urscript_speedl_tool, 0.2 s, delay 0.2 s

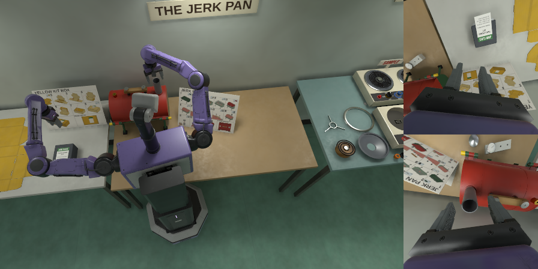R -289 1156 1031, 0 100 1, -90 0 -43, 76. L -843 1209 740, 0 100 0, -95 0 30, 38. Base. Camera 1591, 0 88 48, 100 0 0

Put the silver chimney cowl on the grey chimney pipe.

speedl(in_tool([0.140, 0.058, 0.173, 0.00, -0.02, -0.39]), a=5) # right
rq_move(48) # right
speedl(in_tool([0.000, 0.000, 0.000, 0.00, 0.00, 0.00]), a=5) # left
rq_move(152) # left
set_base([0.000, 0.000, 0.00])
